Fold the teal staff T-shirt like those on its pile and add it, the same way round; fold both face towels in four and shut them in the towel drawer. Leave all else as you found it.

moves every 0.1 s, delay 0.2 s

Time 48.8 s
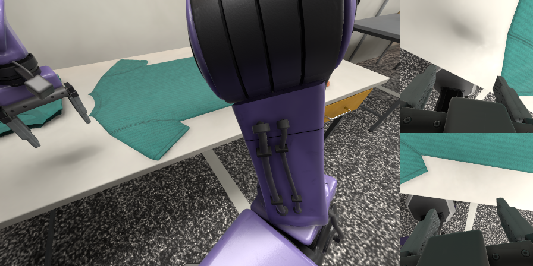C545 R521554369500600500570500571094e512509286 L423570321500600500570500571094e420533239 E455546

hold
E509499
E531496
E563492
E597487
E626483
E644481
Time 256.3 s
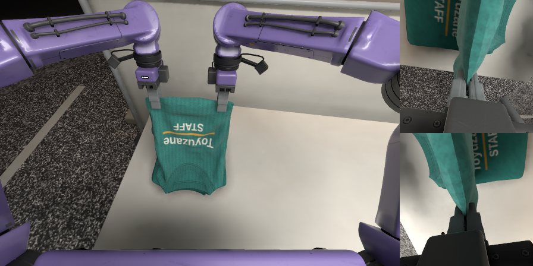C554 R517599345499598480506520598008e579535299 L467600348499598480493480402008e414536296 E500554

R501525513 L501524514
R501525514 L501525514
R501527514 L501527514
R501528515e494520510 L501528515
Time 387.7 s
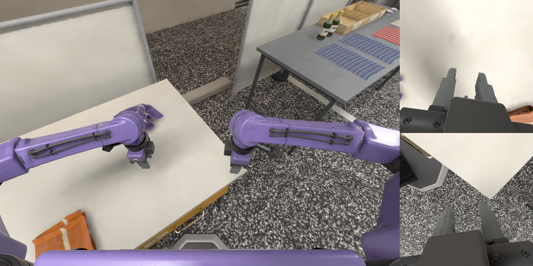C554 R531641316500600500515500599041e610577292 L450650324500600500500500400033e380582280 E500554

B520501578
B520501577
B519501574
B517501567
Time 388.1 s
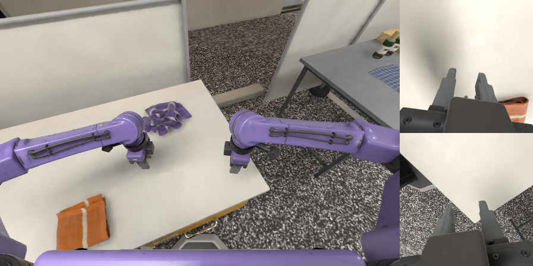C554 R530641316500600500515500599041e612576288 L450651324500600500500500400033e382582282 E500554

B514501557
B511501544
L501499499 B508501530
B505500515
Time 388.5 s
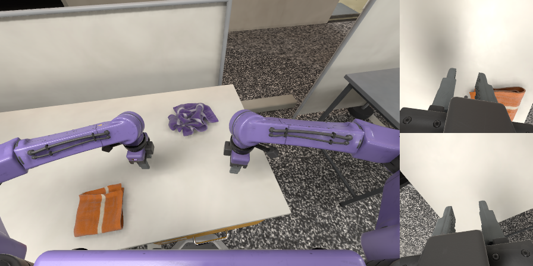C554 R531641316500600500515500599041e612576289 L450651324500600500500500400033e382582281 E500554

R502500499 L502499500 B507500507
B518500509
B535501517
B549501525
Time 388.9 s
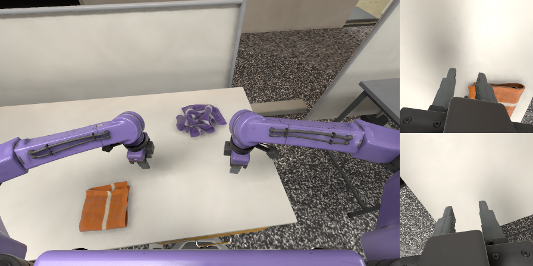C554 R531640317500600500514500599041e610577292 L451650325500600500500500400033e381582280 E500554

B556502528
B556502528
B550501525
R500498496 B538501517
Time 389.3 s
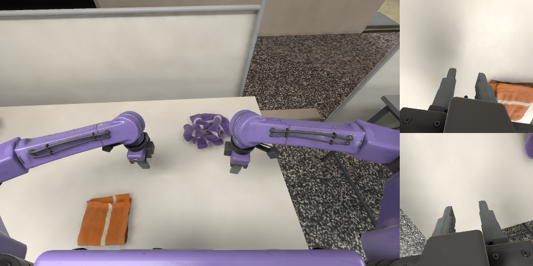C554 R531641316500600500515500599041e611576287 L451651324500600500500500400033e381582277 E500554

B522500510
hold
hold
hold
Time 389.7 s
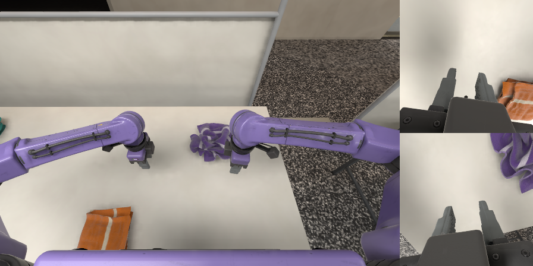C554 R531641316500600499515501599041e611576290 L451651324500600500500500400033e381582278 E500554

hold
L500501502
hold
hold
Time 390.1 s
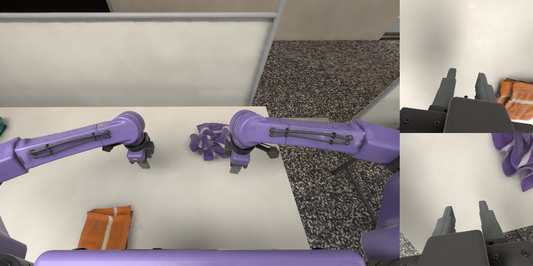C554 R531640317500600500514500599041e610576293 L451650325500600500500500400033e381582281 E500554

hold
hold
hold
hold
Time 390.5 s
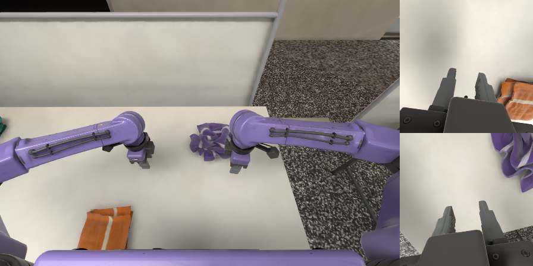C554 R531641316500600500515500599041e610576292 L451651325500600500500500400033e381582280 E500554

R502503505 L507502503
R505507510500499500497 L514504505
R507511516 L522507507
R509513520500498500500 L526509510
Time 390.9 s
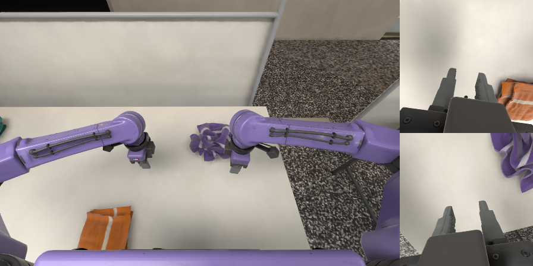C554 R531641317500600500515500599041e611576292 L452651325500600500500500400033e381582280 E500554

R510515524500498500500 L530510511
R511517526500497500500 L533511513e526511524
R512518527500497500500 L536512513
R513519529501497500500e498512500 L539513514
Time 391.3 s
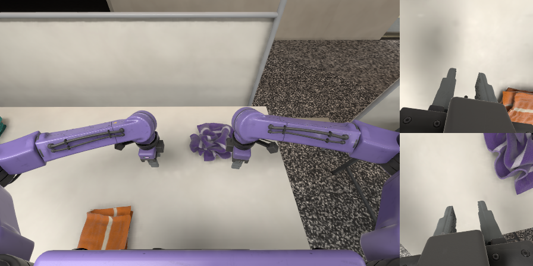C554 R533645323500600499513501599038e610578292 L459654328500600500500500400033e386583286 E500554

R513520530501497500500e498512500 L541513514
R514521532501497500500e496514501 L542514515
R514521533500497500500 L543514515
R514521533500497500500 L543514516
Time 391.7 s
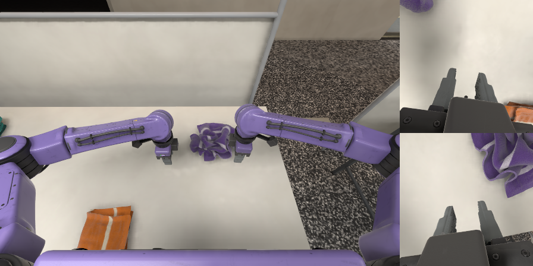C554 R537651332500600500509500600038e610581292 L471658332500600500500500400033e396587295 E500554

R514521533500497500500 L543514516
R514521532501497500497 L543514516e542512515
R514521532501497500497 L543514515e544513513
R514521531501497500500 L542513515e543513510
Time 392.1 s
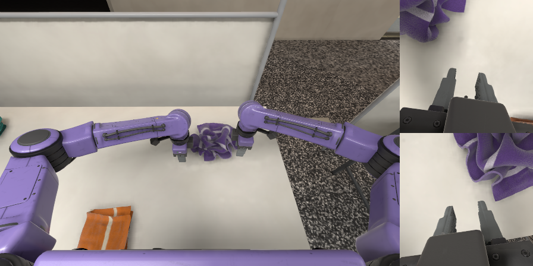C554 R542658342500600499506501600038e608585293 L484662337500600500500500400033e409590301 E500554

R513519530 L540513514
R513519528500497500500 L537512514
R511517526e488512505 L534511513
R511516524500498500500 L532510512
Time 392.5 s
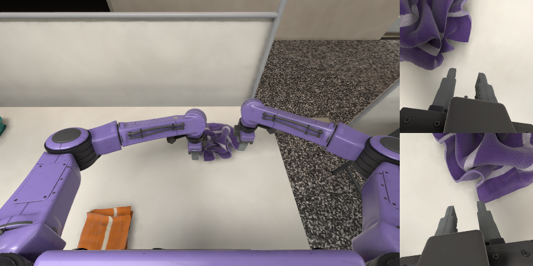C554 R546664352500600500503500600035e604588295 L497666342500600499501499400033e422593305 E500554

R509514522501498500500 L528509510
R508512519501498500500 L525508509
R505508513 L517505506
hold
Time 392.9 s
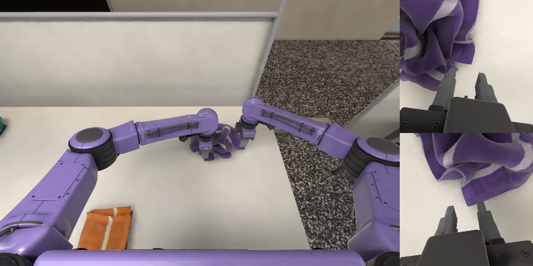C554 R549669359500600499501501600035e600591297 L507669345500600500500500400033e434595307 E500554

hold
hold
hold
R501508501 L498508499500500500497e499507497
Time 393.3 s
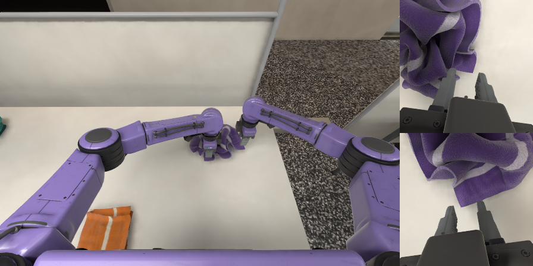C554 R550671362500600500500500600035e599592298 L510670347500600500501500400033e439595307 E500554

R501516502500500500497 L497516499500500500496
R501522503 L495522499
R501522503 L495523499
R501520502 L496521499
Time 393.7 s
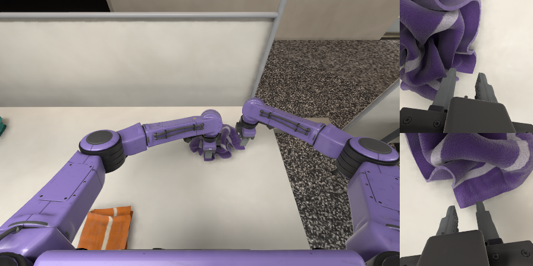C554 R550673362500600500500500600032e598593298 L510673346500600500500500400033e439597306 E500554

R501518501 L497518499
R501515501e495510499 L499515499
R501513501 L499513500
R500511500 L500511500
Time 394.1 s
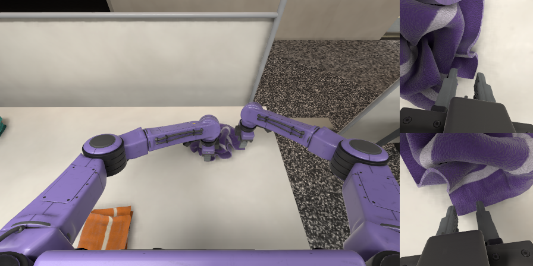C554 R551680363500600500499500600032e596595298 L509680346500600500500500400029e440600305 E500554

R500510500 L500510501
R499508500 L500509501
R500507500 L500508501
R500506500 L500507501500500500497
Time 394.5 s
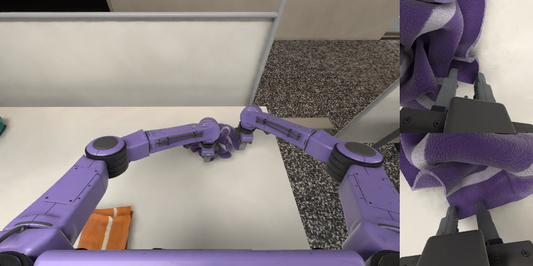C554 R551683363500600500499500600032e594598298 L509683346500600500500500400029e441601304 E500554

L499507502
R500504500500500500497 Le501506497
R500503500500500500496
hold
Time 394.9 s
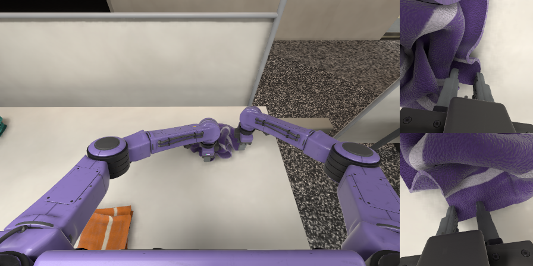C554 R551684364500600500500500600032e594599299 L509684347500600501501501400026e442602305 E500554

R500503501499500500503
hold
hold
hold
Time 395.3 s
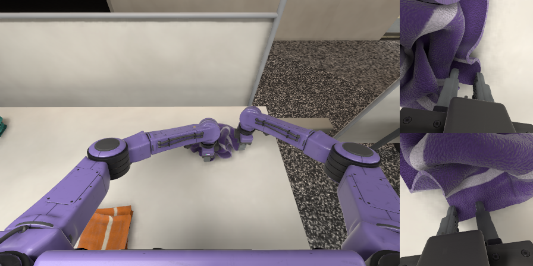C554 R551685364500600500500500600031e594599299 L509684348500600501501501400026e442602305 E500554

hold
L499505501504500500500
R501503501500500500497 L499505501508500500500
L499504501508500499500
R501503502500500500497 L499504501505500499497
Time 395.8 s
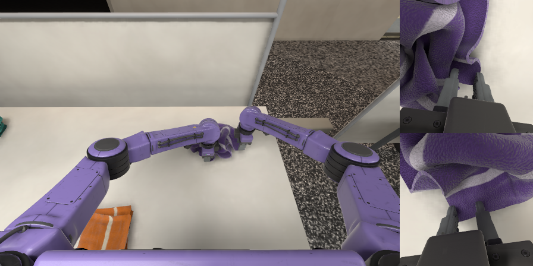C554 R551685364500600500500500600031e593599299 L509684348499600503501503400026e441602305 E500554

L500504501503500499500
R500503503500500500497 L500504502501500500496
L500503502501500500500
R500502503500500500497 L500503502501500500497
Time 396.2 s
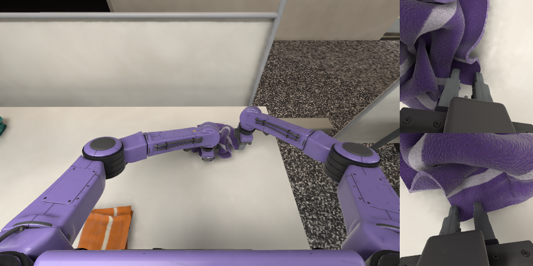C554 R551684364500600500500500600022e594598299 L509684348500599510500510401021e439602305 E500554

L500503503
R501503503499500500497 L500504503501500500496
R501503503 L499504503502500500500
R501503503500500500497 L499504503502500500497
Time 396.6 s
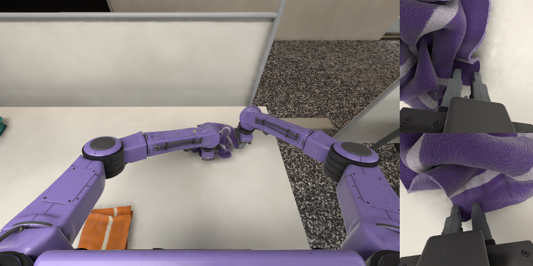C554 R551684364500600500500500600017e593598299 L509684348500599512500512401015e439602305 E500554

R500503503 L499503503502500500500
R500503503500500500497 L499503503502500500494
R500503503 L499503504502500500494
R500503503500500500494 L500503504501500500495
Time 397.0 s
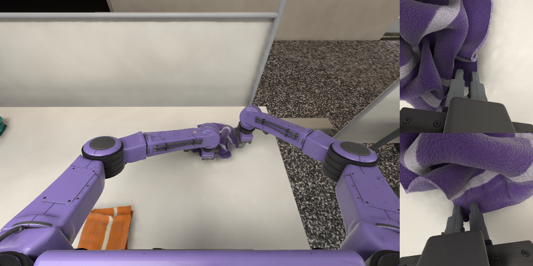C554 R551684365500600500500500600012e592599299 L509684349500599515500515401002e438601305 E500554

R500503504500500500494
R500503505
hold
R501503504 L499504502
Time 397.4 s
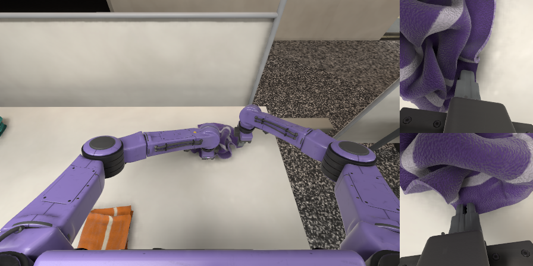C554 R551684366500600500500500600004e592599300 L509684350500599516500516401000e438601305 E500554

hold
hold
hold
L500499501497500500510
L500494500495500500509e500500500
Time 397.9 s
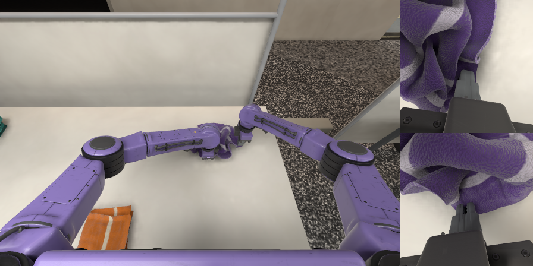C554 R551684367499600500500500600004e591599300 L509684350500599516500516401000e439601305 E500554

L500490499493500500500e500499500
L500488498493500500507
L500488497494500500500
L500489497495500500506
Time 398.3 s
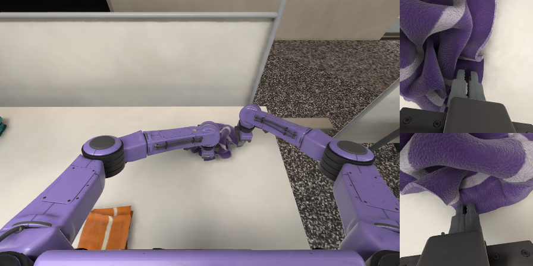C554 R551684367499600500500500600004e591598300 L509682349500599512500512401008e439601305 E500554

L500490496495500500500
L499491496496500500507
L499492495496500500500
L499493494496500500506
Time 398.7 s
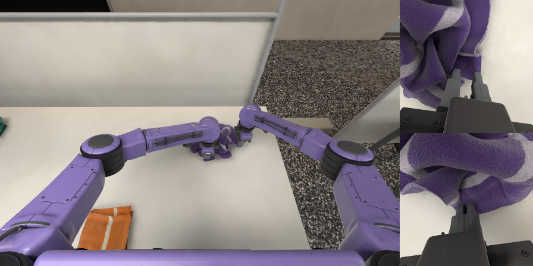C554 R551684367499600500500500600004e591599300 L509679348500600507500507400021e439600305 E500554

L499494494496500500500
L498495494496500500500
L498497496
hold
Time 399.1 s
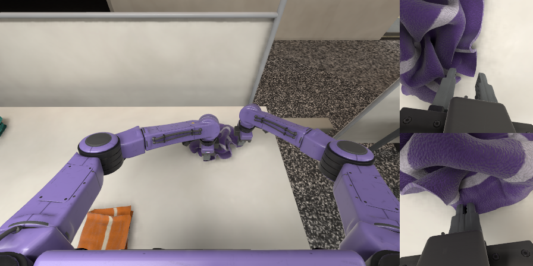C554 R551684367500600500500500600004e591599300 L508676346500600502500502400034e438599306 E500554

L500500499
hold
hold
hold
hold
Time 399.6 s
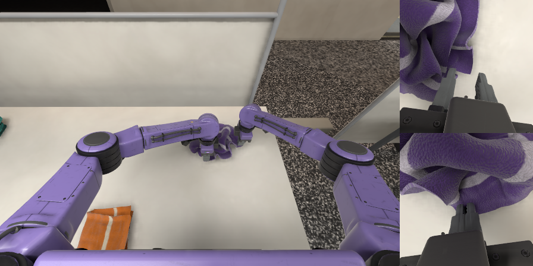C554 R551684367500600500500500600004e591599300 L508675345500600500500500400034e437598306 E500554

L501501501
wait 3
L500507496
L501513491
L501517489
